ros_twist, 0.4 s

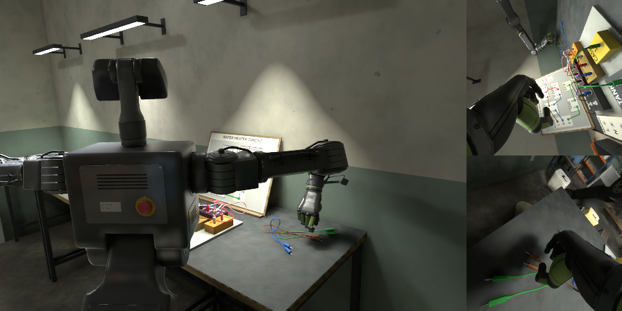R 362 -510 46, 14 -5 -99, -88 44 -15, 12, tips 17 28 107, 18 66 108, 6 44 74, -10 41 65, -22 39 60. L 455 133 238, 82 -36 -44, 34 93 -13, 12, tips 18 -28 107, 17 -66 108, 6 -43 74, -10 -40 66, -22 -39 59. Base. Camera -732 -315 564, 97 8 -21, 8 -100 -4

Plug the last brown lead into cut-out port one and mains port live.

right_twist: {linear: {x: -0.002, y: 0.003, z: -0.034}, angular: {x: 0.00, y: 0.00, z: -0.03}}
right_gripper: {position: 0.012}
right_thumb: {thumb_x: 0.000, thumb_y: 0.000, thumb_z: 0.000}
right_index: {index_x: 0.000, index_y: 0.000, index_z: 0.000}
right_middle: {middle_x: 0.000, middle_y: 0.000, middle_z: 0.000}
right_ring: {ring_x: 0.000, ring_y: 0.000, ring_z: 0.000}
right_little: {little_x: 0.000, little_y: 0.000, little_z: 0.000}
left_twist: {linear: {x: 0.000, y: 0.000, z: 0.000}, angular: {x: 0.00, y: 0.00, z: 0.00}}
left_gripper: {position: 0.012}
left_thumb: {thumb_x: 0.000, thumb_y: 0.000, thumb_z: 0.000}
left_index: {index_x: 0.000, index_y: 0.000, index_z: 0.000}
left_middle: {middle_x: 0.000, middle_y: 0.000, middle_z: 0.000}
left_ring: {ring_x: 0.000, ring_y: 0.000, ring_z: 0.000}
left_little: {little_x: 0.000, little_y: 0.000, little_z: 0.000}
cmd_vel: {linear: {x: 0.000, y: 0.000}, angular: {z: 0.000}}
